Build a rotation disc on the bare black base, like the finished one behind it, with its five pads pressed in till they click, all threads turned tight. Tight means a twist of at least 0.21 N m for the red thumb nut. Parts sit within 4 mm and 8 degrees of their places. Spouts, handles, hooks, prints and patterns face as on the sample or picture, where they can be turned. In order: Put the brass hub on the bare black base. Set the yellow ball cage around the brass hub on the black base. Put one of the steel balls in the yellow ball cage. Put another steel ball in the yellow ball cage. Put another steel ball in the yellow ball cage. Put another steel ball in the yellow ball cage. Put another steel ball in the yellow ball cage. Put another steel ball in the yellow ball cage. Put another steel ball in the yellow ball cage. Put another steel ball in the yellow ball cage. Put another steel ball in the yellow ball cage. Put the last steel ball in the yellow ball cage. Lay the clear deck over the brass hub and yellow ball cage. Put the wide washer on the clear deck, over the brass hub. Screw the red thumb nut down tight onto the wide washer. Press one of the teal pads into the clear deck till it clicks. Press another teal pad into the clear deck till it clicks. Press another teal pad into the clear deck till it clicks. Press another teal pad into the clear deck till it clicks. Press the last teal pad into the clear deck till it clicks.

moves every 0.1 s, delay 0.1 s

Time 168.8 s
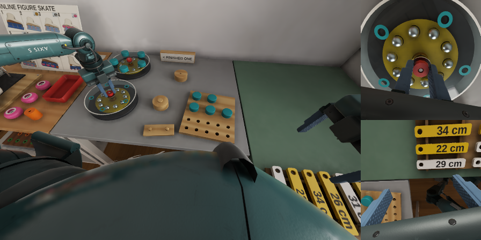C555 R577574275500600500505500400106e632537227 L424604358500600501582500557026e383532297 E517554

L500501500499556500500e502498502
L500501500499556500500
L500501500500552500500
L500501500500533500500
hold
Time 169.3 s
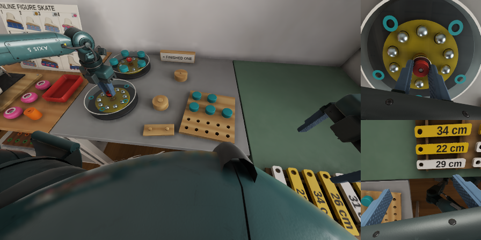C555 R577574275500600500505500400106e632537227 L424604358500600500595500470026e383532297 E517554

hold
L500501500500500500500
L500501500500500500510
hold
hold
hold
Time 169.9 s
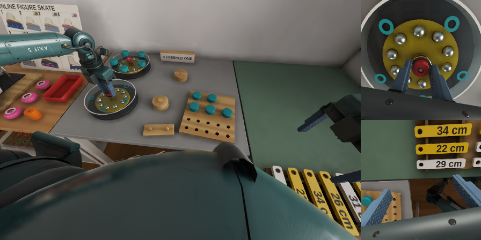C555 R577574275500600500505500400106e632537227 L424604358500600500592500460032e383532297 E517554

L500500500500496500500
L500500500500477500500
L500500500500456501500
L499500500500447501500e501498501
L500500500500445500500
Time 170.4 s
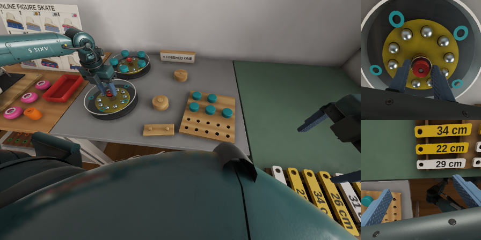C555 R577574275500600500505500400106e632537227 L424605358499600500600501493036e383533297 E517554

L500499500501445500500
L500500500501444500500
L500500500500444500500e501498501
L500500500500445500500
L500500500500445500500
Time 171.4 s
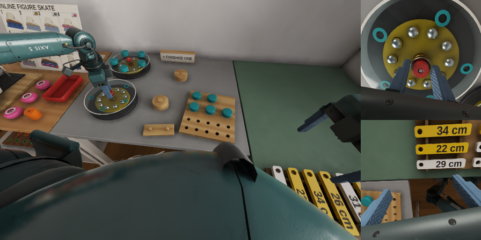C555 R577574275500600500505500400106e632537227 L424604358499600499467501595036e384531298 E517554

L500500500500445500500e501498501
L500500500500445500500
L500500500500445501500
L500500499500445501500
L500500500500445500500
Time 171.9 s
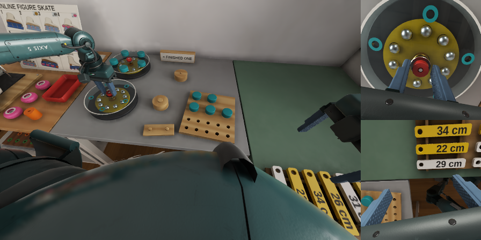C555 R577574275500600500505500400106e632537227 L424604358500600499400500510036e384532298 E517554

L500500500500448500500e501498501
L500500500500467500500
hold
hold
L500500500500500500464
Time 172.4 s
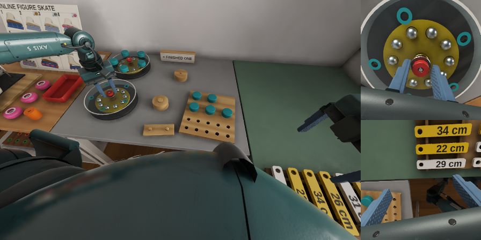C555 R577574275500600500505500400106e632537227 L424604358500600499418500443036e384531297 E517554

hold
hold
hold
L500500500500504500500
L500500500500521500500
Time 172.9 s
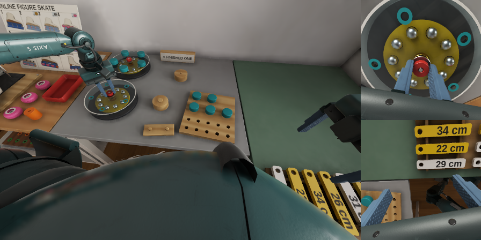C555 R577574275500600500505500400106e632537227 L424604358500600499418500443027e384531297 E517554

L500501500500540500500
L500501500500550500500
L500501500500552500500
L500501500500551500500e501498501
L500501500500552500500
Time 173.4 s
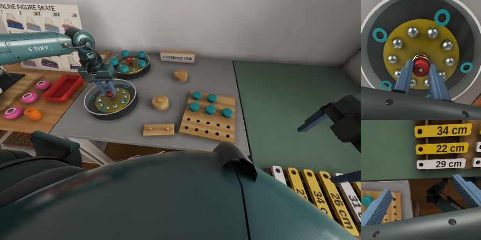C555 R577574275500600500505500400106e632537227 L424604358500600499400500509026e384532298 E517554

L500501500500551500500
L500501500499551500500
L500501500499551500500
L500501500499551500500e500497499
L500501500499552499500
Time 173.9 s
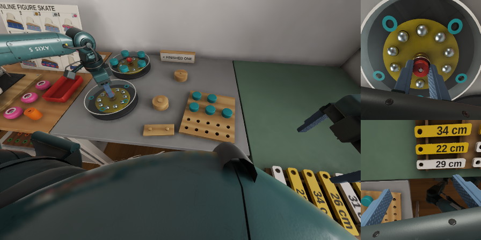C555 R577574275500600500505500400106e632537227 L424604358499600500442500582026e384532298 E517554

L500501500499552499500
L500501500499551500500
L500501500499551500500
L500501500499551500500
L500501500499552500500e501498501
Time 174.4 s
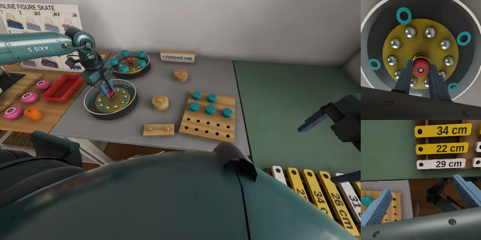C555 R577574275500600500505500400106e632537227 L424604358499600500542500591026e384532297 E517554

L500501500499552500500
L500501500499549500500
L500501500500532500500
hold
hold
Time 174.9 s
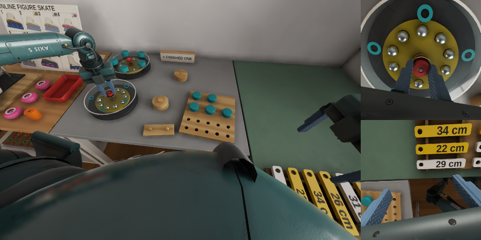C555 R577574275500600500505500400106e632537227 L424604358500600500595500530027e383532297 E517554

hold
L500501500500516500500
L500501500500528500500
L500501500499522500500
hold
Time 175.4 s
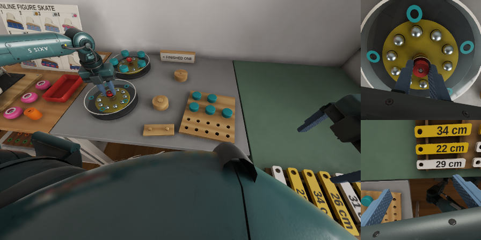C555 R577574275500600500505500400106e632537227 L424604358500600501599500516027e383532297 E517554

hold
hold
L500501500500502500515
hold
hold
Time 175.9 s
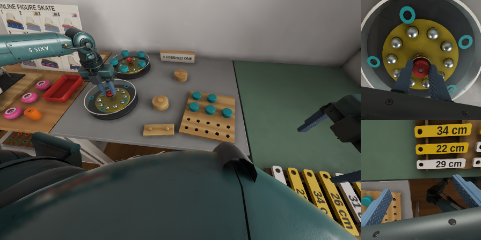C555 R577574275500600500505500400106e632537227 L424604358500600500600500504027e384533297 E517554

hold
L501494500
L502483500
L513480498501499500512
L529486496500498500500e509490511
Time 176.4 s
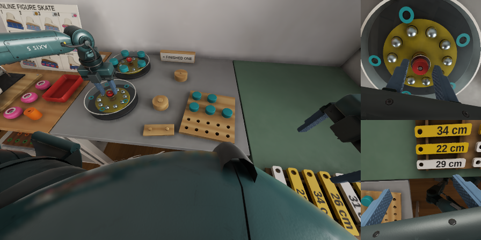C555 R577574275500600500505500400106e632537227 L424602358500600500600500502042e383532297 E517554

L543494494500498500500
L551497493500498500500
L554500491500498500500
L554500492500497500500
L553500492499497500500e529491525
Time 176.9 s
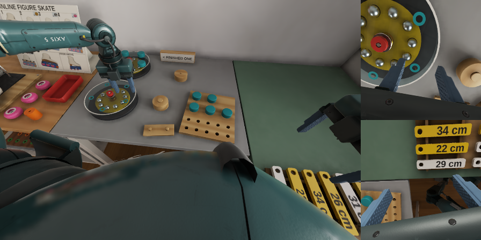C555 R577574275500600500505500400106e632537227 L444598355499600500600501505054e391528306 E517554

L553500492499498499500e533491525
L553500493500498499500e536493524
L554501492500497500500e538495523
L553501492500497500500e540497521
L553500492500498499500e541497518
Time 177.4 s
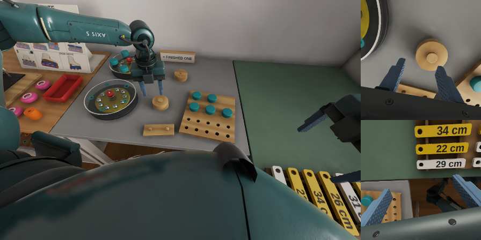C555 R577574275500600500505500400106e632537227 L473598350499600500599501510054e411524320 E517554

L553500492500498499500e542497515
L554500492500498499500
L552501492500498500500
L547503493500498500500
L537507495500498499500
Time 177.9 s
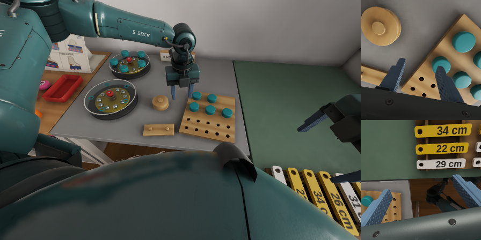C555 R577574275500600500505500400106e632537227 L505598345499600500599501515054e435523327 E517554

L522512497
L510512498
L503506500
hold
hold
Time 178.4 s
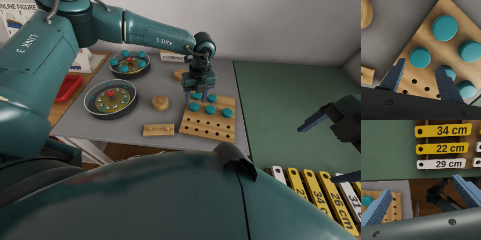C555 R577574275500600500505500400106e632537227 L516602343500600500599500517054e446527329 E517554

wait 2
L499508500
L497515501
L497518501
L499516500
L500512499
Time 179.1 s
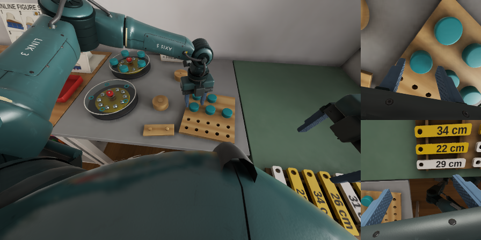C555 R577574275500600500505500400106e632537227 L515608344500600500599500517054e445529329 E517554

L500506500
L500503500
hold
hold
L500500500500500500460
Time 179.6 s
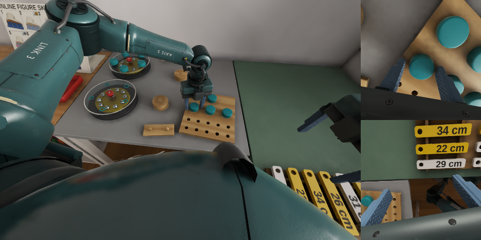C555 R577574275500600500505500400106e632537227 L515611344500600500599500517054e446531329 E517554

L500500500500500500460
L500500500500500500460
L500500500500500500460
hold
hold
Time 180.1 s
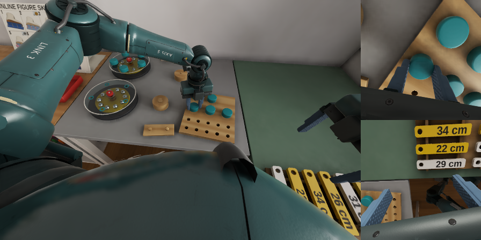C555 R577574275500600500505500400106e632537227 L515611344500600500599500517039e446531329 E517554

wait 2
L500488500
L500476501
L499470501e497481498
L496469501
L484473502
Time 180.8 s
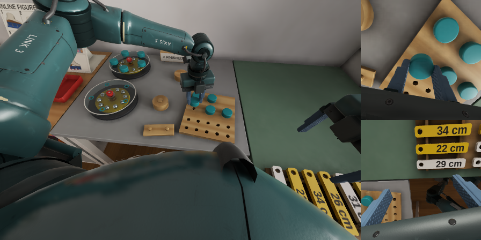C555 R577574275500600500505500400106e632537227 L515601344500600500599500517039e445527329 E517554

L471481504
L459490506
L451496507
L447500507
L446500507
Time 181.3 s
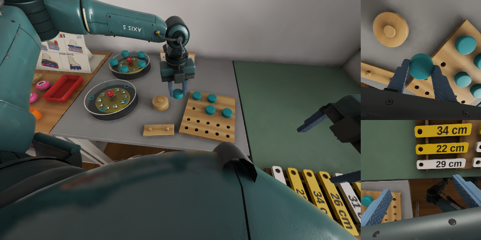C555 R577574275500600500505500400106e632537227 L495594347500600500599500517039e428522326 E517554

L447500507e458501482
L447500507e461500480
L447500507
L447500507
L447500508
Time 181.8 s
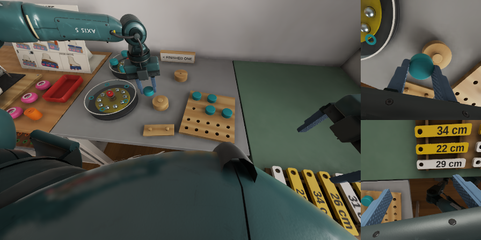C555 R577574275500600500505500400106e632537227 L466594351500600500599500517039e404524316 E517554

L447500508500499501500
L447500507
L447500507
L448499507
L447499508
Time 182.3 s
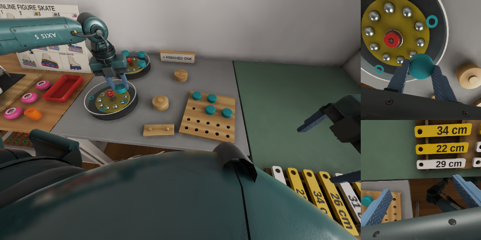C555 R577574275500600500505500400106e632537227 L437594355500600499598500518039e388529302 E517554

L447500508
L447501507
L450501507
L455503506
L469509504
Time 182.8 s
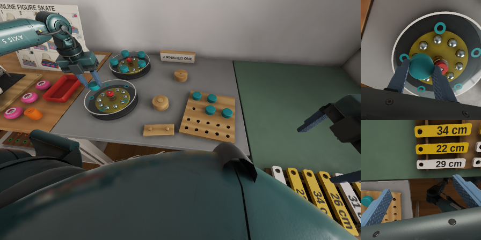C555 R577574275500600500505500400106e632537227 L409595360501600499598500518039e380533292 E517554

L483512502501500501500
L494508501
L498503500
hold
hold
L503503491
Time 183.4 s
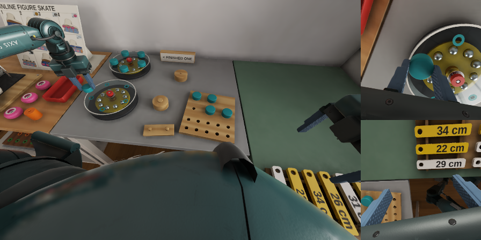C555 R577574275500600500505500400106e632537227 L402598360500600500598500518039e378534290 E517554

L505506484
L505508484
L503508490
L502508495
L500507498
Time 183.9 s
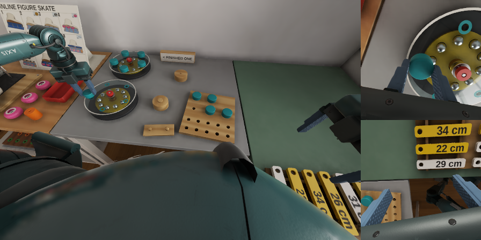C555 R577574275500600500505500400106e632537227 L404601355500600500598500517039e376536285 E517554

L500505500
L500504501
L500503500
L500501500
hold
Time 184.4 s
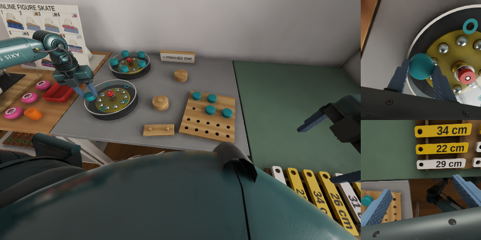C555 R577574275500600500505500400106e632537227 L404604354500600500598500518039e376536285 E517554

hold
hold
L501504500
L501509500
L501512499
L500516499
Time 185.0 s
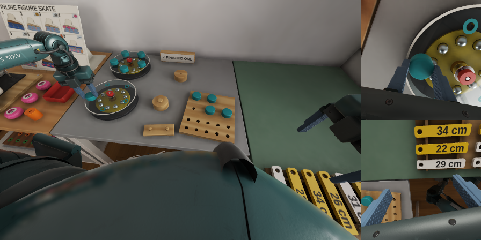C554 R577574275500600500505500400106e632537228 L404605355500600501598500518039e376536286 E517554

L500518499
L500519499
hold
L501518498
L501513498
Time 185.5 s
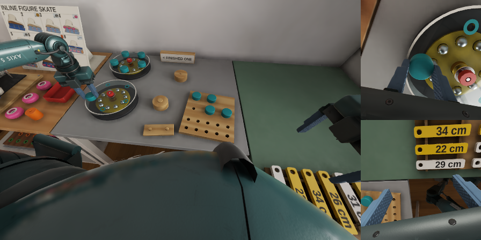C554 R577574276500600500505500400106e632537228 L404605356500600502598500518039e376536287 E517554

L501507498
L501502499
L501497499
L501496499
hold
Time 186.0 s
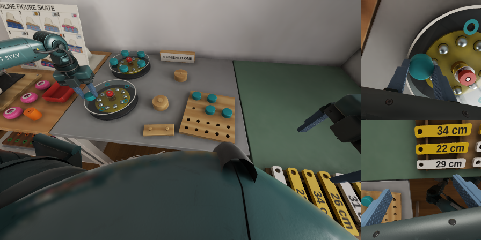C555 R577574275500600500505500400106e632537227 L404604354499600500598501518039e376536285 E517554

hold
L501498500500500498515
hold
L500499499
hold
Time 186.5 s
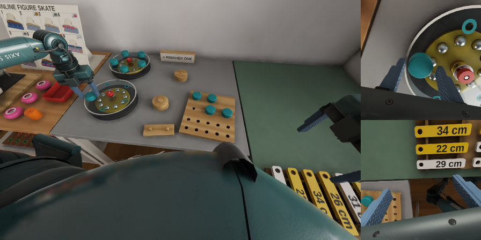C555 R577574275500600500505500400106e632537227 L404604354499600500598500518054e376536286 E517554

L500499500
L503490500
L508482501
L523484502
L539493503
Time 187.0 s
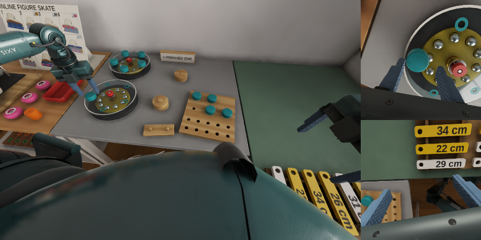C555 R577574275500600500505500400106e632537227 L406600354500600500598500518054e376536285 E517554

L549498503
L552500503
L554500504
L553500504e523490530
L552500504
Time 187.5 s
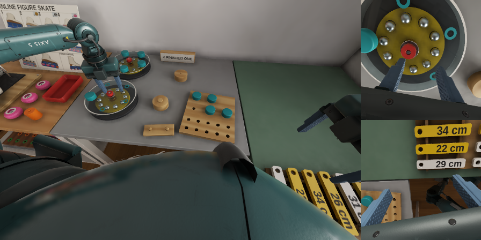C555 R577574275500600500505500400106e632537227 L434598356499600500598500518054e384533298 E517554

L553500503500501499500
L554500503
L553500504
L552500504
L553501503
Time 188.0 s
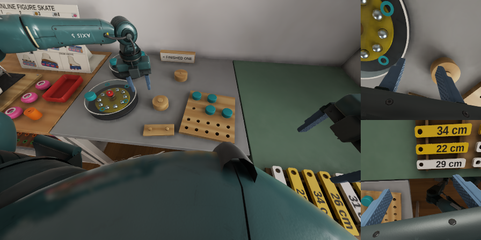C555 R577574275500600500505500400106e632537227 L463597358500600500599500517054e400529314 E517554

L553500504e541497523
L552500504e543495520
L552500503
L553500503
L553500504
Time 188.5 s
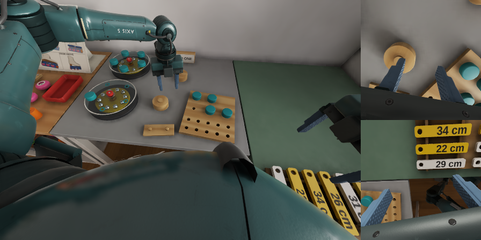C555 R577574275500600500505500400106e632537227 L492597359500600500599500517054e423528325 E517554

L552500504500500499500
L549502503
L544505503
L530509502500500500500
L514513501
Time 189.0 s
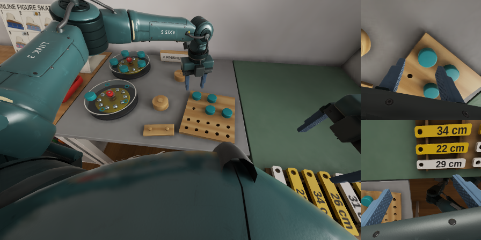C555 R577574275500600500505500400106e632537227 L518599360500600499599500517054e449531329 E517554

L505509501
L501503500
L500500500
hold
hold
hold
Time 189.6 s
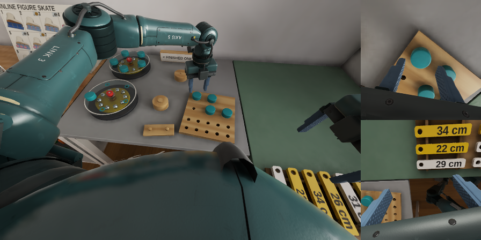C555 R577574275500600500505500400106e632537227 L520602360500600500599500517054e453533329 E517554

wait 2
L499500501
hold
L500500500
hold
L501504500
L501512500
L500517499
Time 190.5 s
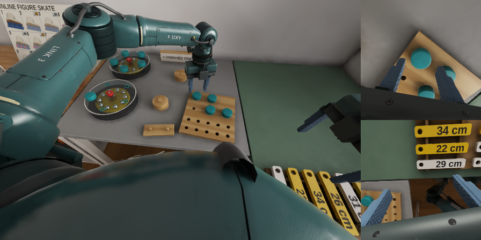C555 R577574275500600500505500400106e632537227 L520603361500600500599500517054e453534329 E517554

L500518499
L500515500
L500510500
L500505500
L500502500
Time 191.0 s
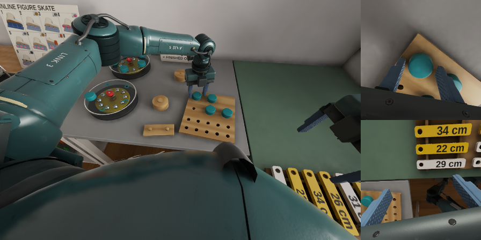C555 R577574275500600500505500400106e632537227 L520611361500600499599500517054e454538329 E517554

hold
L500500500500500500460
L500500500500500500460
L500500500500500500460
L500500500500500500460
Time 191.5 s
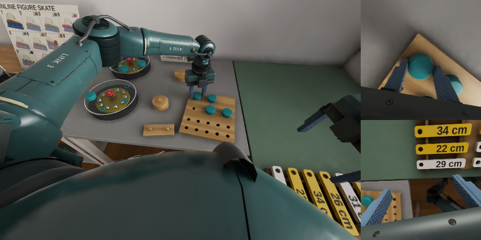C555 R577574275500600500505500400106e632537227 L520611361500600500599500517041e454538329 E517554

hold
hold
L500488500
L500476500
L499470500
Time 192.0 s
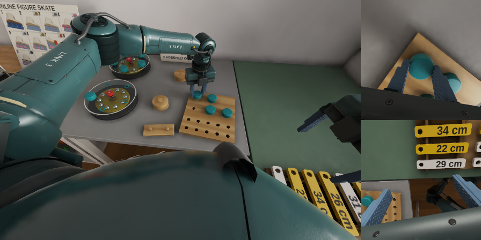C555 R577574275500600500505500400106e632537227 L520608361500600500599500517039e454537329 E517554

L496469499
L485473497e483482500
L472480495e470483499
L459490493
L450496492
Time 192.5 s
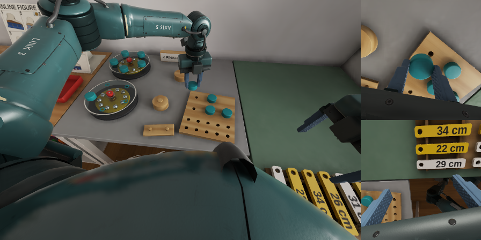C555 R577574275500600500505500400106e632537227 L511594359500600500599500517039e446529329 E517554

L447499491
L448500490
L448501490
L448500490
L448500491e455499477
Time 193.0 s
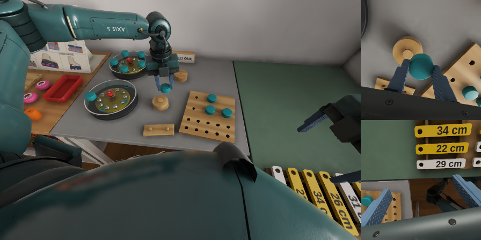C555 R577574275500600500505500400106e632537227 L486594355500600500599500517039e418527324 E517554

L447500491e457499474
L447500490
L448500490
L448500491
L447500491
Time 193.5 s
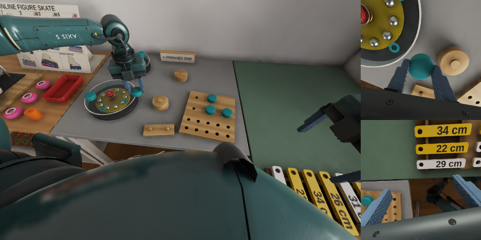C555 R577574275500600500505500400106e632537227 L457594350501600500599499517039e395529309 E517554

L447500491
L448500491501500501500
L451502491
L456504491
L470509494
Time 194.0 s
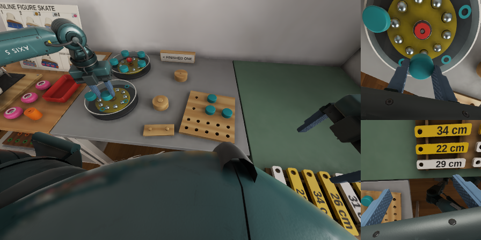C555 R577574275500600500505500400106e632537227 L429595345500600501599500517039e378534289 E517554

L484513498
L494509500
L499503500
hold
hold
L502502491
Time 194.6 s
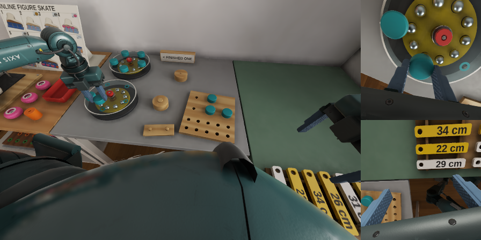C555 R577574275500600500505500400106e632537227 L420599344500600500599500517039e375536283 E517554

L504505483
L503507484
L502508490
L502507496
L501506499
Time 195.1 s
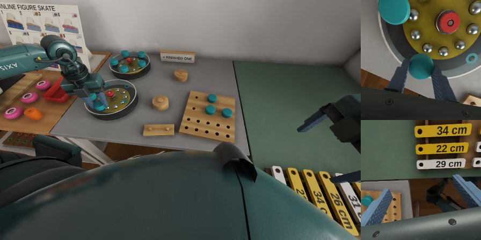C555 R577574275500600500505500400106e632537227 L421602338500600501599500517039e374537280 E517554

L500505500
L500505500
L500503500
hold
hold
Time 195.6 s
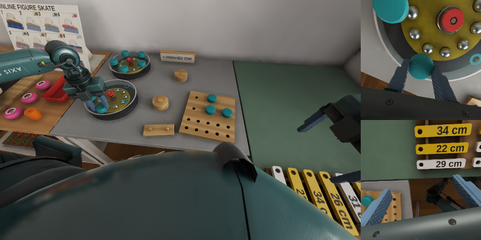C555 R577574275500600500505500400106e632537227 L421604337500600500599500517039e374538280 E517554

L500504500
L500509499
L500512499
L500516499
L500518499
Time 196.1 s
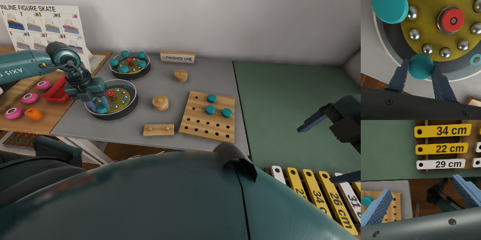C554 R577574275500600500505500400106e632537228 L421605338500600501599500517039e374538281 E517554

L499519499
L499520499
L499519499
L499513499
L499507499
